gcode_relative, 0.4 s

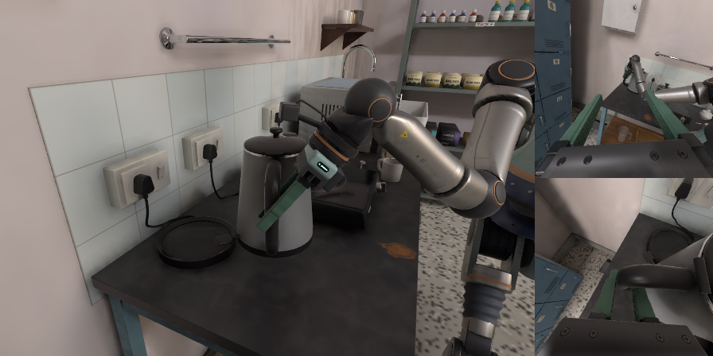R 509 -587 183, 28 -55 -79, -92 -38 -6, 23. L 376 62 343, 26 -96 -7, -91 -27 32, 80. Camera 887 -408 436, -83 -39 -40, -43 90 1

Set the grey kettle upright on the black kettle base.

T1 G91 G1 X-8.7 Y-64.2 Z0.5 A-0.4 B-0.2 C15.8 S0.1
T2 G91 G1 X0.0 Y-0.1 Z0.0
